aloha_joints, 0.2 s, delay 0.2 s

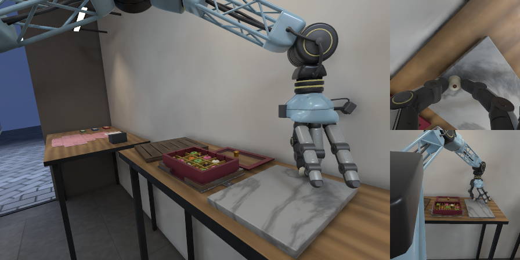R joints 23 63 -31 65 30 60 87, 724 -538 44, -3 -2 -100, -78 -63 3, 20, tips 0 -23 176, 30 124 157, 0 20 178, -30 124 157. Torso joints 570. Camera 221 -690 232, 66 73 -18, 73 -68 -6
[0.404, 1.104, -0.538, 1.133, 0.522, 1.043, 1.513, 0.13, 0.000, -0.023, 0.176, 0.030, 0.124, 0.157, 0.000, 0.020, 0.178, -0.030, 0.124, 0.157, 0.570]

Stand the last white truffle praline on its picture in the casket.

[0.391, 1.067, -0.543, 1.159, 0.512, 1.055, 1.507, 0.03, 0.000, -0.019, 0.175, 0.030, 0.115, 0.165, 0.000, 0.014, 0.176, -0.030, 0.114, 0.165, 0.570]
